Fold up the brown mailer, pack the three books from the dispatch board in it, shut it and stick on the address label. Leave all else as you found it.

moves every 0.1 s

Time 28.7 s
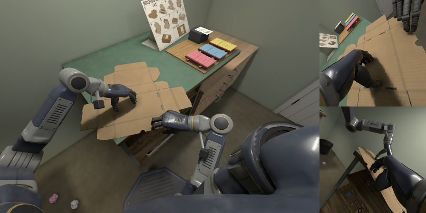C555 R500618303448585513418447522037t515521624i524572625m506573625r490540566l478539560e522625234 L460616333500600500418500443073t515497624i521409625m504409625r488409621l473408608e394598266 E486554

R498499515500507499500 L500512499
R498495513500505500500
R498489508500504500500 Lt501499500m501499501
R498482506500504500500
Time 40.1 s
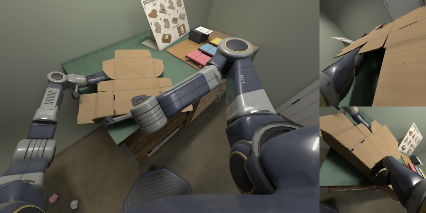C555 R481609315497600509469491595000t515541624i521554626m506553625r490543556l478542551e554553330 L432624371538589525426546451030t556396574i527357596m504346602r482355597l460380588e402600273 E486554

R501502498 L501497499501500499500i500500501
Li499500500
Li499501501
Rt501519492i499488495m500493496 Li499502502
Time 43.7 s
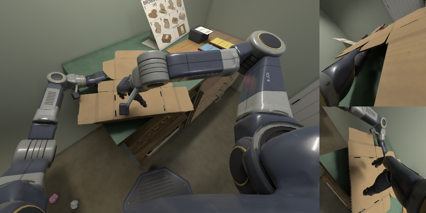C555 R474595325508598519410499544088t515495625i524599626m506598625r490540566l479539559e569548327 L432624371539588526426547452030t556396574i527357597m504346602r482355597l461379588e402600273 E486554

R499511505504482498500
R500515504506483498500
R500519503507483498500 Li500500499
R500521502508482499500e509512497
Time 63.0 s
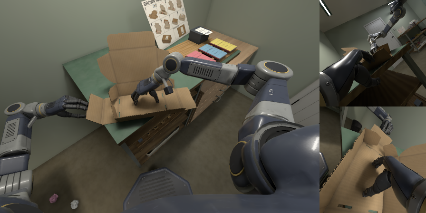C555 R484616340498600501400498492090t515492624i524599625m505595625r490541566l479539559e585565323 L416616325576563516438577488060t515489624i524417626m506412625r490460566l479461560e392606250 E486554

Rt503509502m500517500 L529487507498501503500i500499500e502504497
Rt503509502m500517500 L520480505499501504500i500501500e497497498
L518477504499500504500m501500500
Rm500513500 L522477505499500504500m500501500
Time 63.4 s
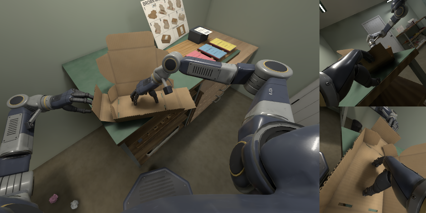C555 R484616340498600501400498492091t515494624i524599625m506600625r490541566l479539559e584564322 L424609326573567514434574487060t515490624i524417625m506412626r490460566l479461560e392607249 E486554

Rt502509501 L527479507500500504500m500501500
L529482508500500503500m500501500
Rm501511500 L530486509m500501500e501499507
L530491510499500501500m500501500
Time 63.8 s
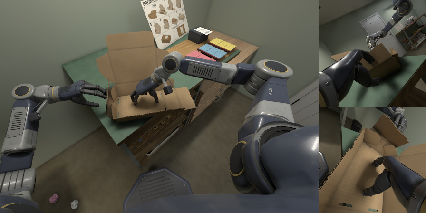C555 R484616340498600501400498492091t515494624i524599625m506601625r490541566l479539559e584564322 L438600330570570514431571487058t515490624i524417626m507415626r490460566l479461560e393606252 E486554

Rm501510500 L529495512
Rt502510502 L527499513
Rm500509500 L521503511501500499500m500500501
L515505508
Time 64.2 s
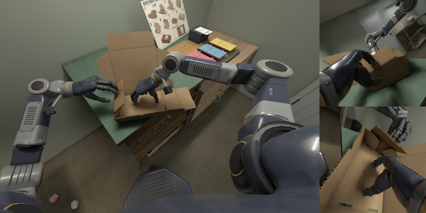C555 R484616340498600501400498492091t516493624i524599625m506601625r490541566l479539559e584564322 L448599335570571513431571487057t515490624i524417626m507417625r490460566l479461560e395607256 E486554

Rt501511502 L509506505499500503500
Rm500508501 L505506502498499507500m500499500e495493502
L503505501499499506500
Rm501507501 Lm499500500
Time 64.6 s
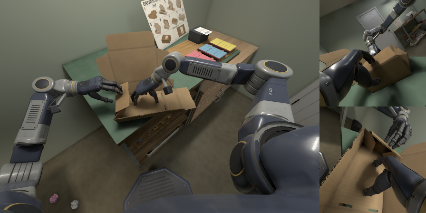C555 R484616340498600501400498492091t515493624i524599625m506601625r490541566l479539559e584564323 L451602336565575513427566486058t515489624i524417626m507416625r490460566l479461560e394606257 E486554

Lm499501500
hold
R500513497t501512502m501506501
R500505498 Lm499502500
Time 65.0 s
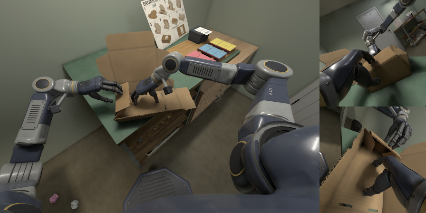C555 R484616340498600501400498492091t515493624i524599625m506601625r490541566l479539559e584564322 L451602336565575513426566486058t515489624i524417626m506416625r490460566l479461560e395606257 E486554

R499496498
R498495498m501504500
Rt500499500m500497500
Rt499493499m499494499 Lm500504501
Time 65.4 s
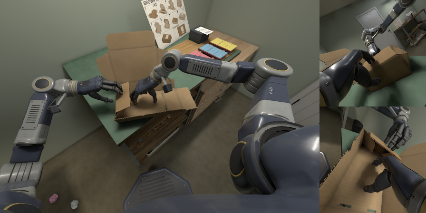C555 R484615339500600500400500491083t516503626i524599625m507604626r490541566l479539559e584563322 L451601335565575513427566486058t515489624i524417626m506415625r490460566l479461560e395606256 E486554

Rt499492499m499494500
R501497499t499498499i500496500m500499500 Lm500504500
R501484497499503501500t499508499i500489500m500492500
R501471495498507503500m500489500
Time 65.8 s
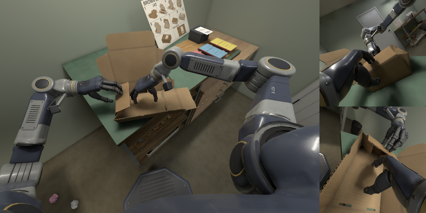C555 R484612338499600499400499493080t515501625i524594626m506599626r490541566l479539559e585562322 L451601335565575513427566486058t515489624i524417626m506416626r490460566l479461560e395606256 E486554

R502470493496510505500t500502500i500496500m500489500e512487494
R503476490494513506500t500501500i500498500m500495500
R503480489493516506500t500502500m500500499 Lm500504500
R502480489494516507500t500510500i500495500m500499500r500500499l500500499
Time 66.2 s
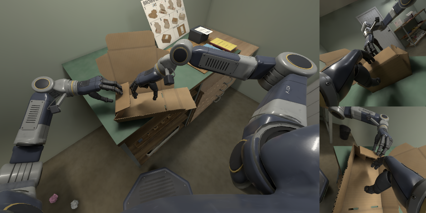C555 R485599334489599492402490516067t515506625i524588625m506589625r490541566l479539559e591557318 L451601335565575513427566486058t515489624i524417626m506416626r490460566l479461560e395606256 E486554

R502480489494515507500t500501500i500499500r500499500l500500501
R502480489494515506500t500498500i500501500r500500501l500500501
R502480489494516506500e514483488 Lm501504499
R502482489494515506500e512482488
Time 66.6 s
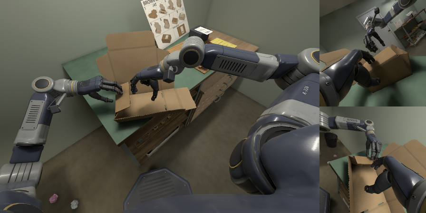C555 R485590329477596487410484540066t515507625i524587626m506588626r490540566l479539560e597552313 L451601335565575513427566486058t515489624i524417626m506417625r490460566l479461560e395606256 E486554

R502489493496509504500
hold
R500500499
hold
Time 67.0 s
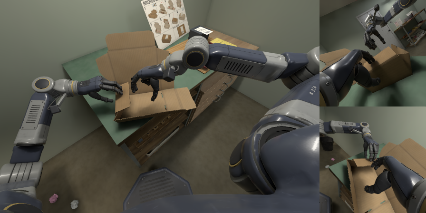C555 R485589328474595486412482545066t515506625i524588625m506588626r490541566l479539560e599549311 L451601335565575513427566485057t515489624i524417626m507417625r490460566l479461560e395606256 E486554

Lm500504500
R499500498500501501500
R494501494500504506500
R488503490501508511500
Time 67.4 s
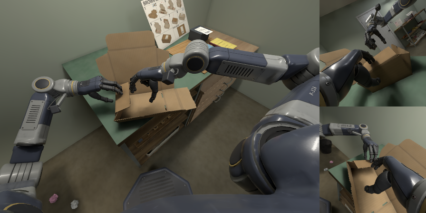C555 R484589327470594487414479547066t515506625i524588625m506588626r490541566l479539560e599549311 L451602335565575513427566486058t515489624i524417626m507417625r490460566l479461560e395606256 E486554

R486504487501510514500
R485503484500510514500
R485503483500509514500 Lm499504501
R484503484501510515500
